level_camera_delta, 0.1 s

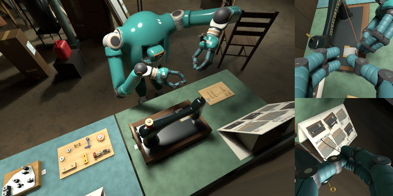R 157 600 544, 95 27 -17, 31 -72 62, 0, tips 0 0 143, 12 3 145, -12 4 145. L 215 505 548, -40 75 -52, -48 31 82, 8, tips 0 12 144, 12 -14 146, -12 -12 146. Base. Camera 867, -5 80 59, 100 6 0

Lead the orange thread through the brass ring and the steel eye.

R496496494528508501500t500504498i500496498m500496498 L508498488499502497499t500498500i500502500m500501500 B500500500
